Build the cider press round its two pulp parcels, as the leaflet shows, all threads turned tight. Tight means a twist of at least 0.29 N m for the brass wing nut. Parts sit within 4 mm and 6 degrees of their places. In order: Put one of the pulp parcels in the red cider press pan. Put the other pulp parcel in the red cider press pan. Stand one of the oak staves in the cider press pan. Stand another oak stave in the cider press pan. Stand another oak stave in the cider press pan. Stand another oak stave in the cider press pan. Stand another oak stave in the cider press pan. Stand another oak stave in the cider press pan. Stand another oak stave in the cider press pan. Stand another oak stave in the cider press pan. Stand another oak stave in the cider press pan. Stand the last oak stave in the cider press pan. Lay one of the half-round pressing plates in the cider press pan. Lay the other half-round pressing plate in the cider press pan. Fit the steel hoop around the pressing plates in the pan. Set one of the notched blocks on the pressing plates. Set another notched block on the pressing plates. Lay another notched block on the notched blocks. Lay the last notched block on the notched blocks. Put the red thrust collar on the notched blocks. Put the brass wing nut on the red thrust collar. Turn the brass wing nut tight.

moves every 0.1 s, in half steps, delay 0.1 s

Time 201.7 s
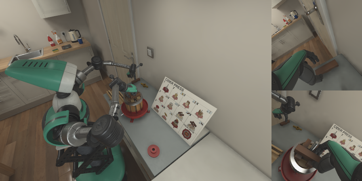C540 R474651422492599513583499556018t515530624i523563625m507563625r490543556l478542551e463598316 L471691534512599508556500417044t515483624i524424625m506424625r490460566l479461560e399618501

R501502496
R501502496498500499500
hold
hold
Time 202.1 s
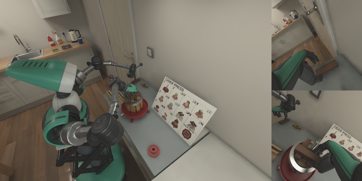C540 R474651422494599511583499556018t515530624i523563625m507563625r490543556l478542551e463598317 L471691534512599508556500417044t515483624i524424625m506424625r490460566l479461560e399618501

hold
R501502498t501512496i499494498m499494498 L501522502
R501504498t500501500i500500501m500499500 L501542502498502501500t500497500i500503500m500502500
Rt500499500i500501500m500501500 L502550501t500492500i500508500m500508500
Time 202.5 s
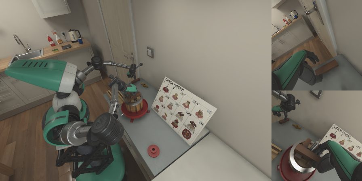C540 R474651422494599510583499556018t515530624i523563625m507563625r490543556l478542551e463597317 L471692535512599508556500417044t515483624i524424625m506424625r490460566l479461560e399619500

Rt500499500i500502500m500502500 L500540500t500488500i500512500m500512500
Rt500499500i500502500m500502500 L500526500t500489500i500512500m500512500
R501496498t500501500i500500499m500501500 Lt500496500i500502500m500504500
R504474493500502500500t500495500i500505500m500507500r500499501l500499501 Lt501495499i499503499m500502499r500500499l500500499
